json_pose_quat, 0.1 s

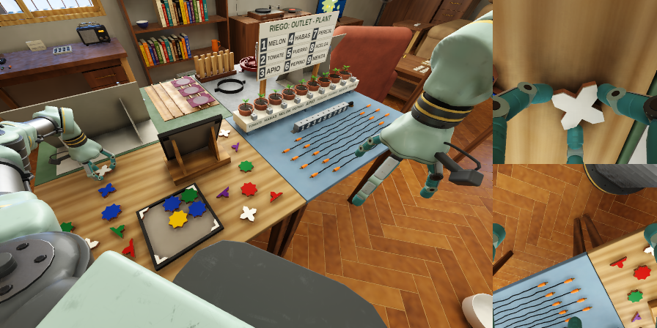R 433 -128 287, 0 0 -100, 0 100 0, 142, tips 0 -82 147, 71 41 147, -71 41 147. L 335 754 21, 0 0 -100, -8 100 0, 50, tips 0 33 146, 29 -17 146, -28 -16 146. Base. Head 23 47. Camera 99 34 601, 62 26 -74, 39 -92 0
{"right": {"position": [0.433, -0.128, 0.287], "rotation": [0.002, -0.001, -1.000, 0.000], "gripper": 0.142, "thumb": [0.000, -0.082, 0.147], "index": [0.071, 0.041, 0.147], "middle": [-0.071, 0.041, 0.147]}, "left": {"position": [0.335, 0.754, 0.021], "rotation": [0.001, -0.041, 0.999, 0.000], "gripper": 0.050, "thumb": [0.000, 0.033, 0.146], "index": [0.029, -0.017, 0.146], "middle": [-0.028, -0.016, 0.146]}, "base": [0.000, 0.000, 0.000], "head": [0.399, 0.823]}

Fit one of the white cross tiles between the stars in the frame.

{"right": {"rotation": [0.001, -0.001, -1.000, -0.001]}, "left": {"position": [0.333, 0.723, 0.046], "rotation": [0.001, -0.054, 0.999, -0.001], "gripper": 0.035, "thumb": [0.000, 0.024, 0.144], "index": [0.017, -0.010, 0.142], "middle": [-0.018, -0.011, 0.143]}}
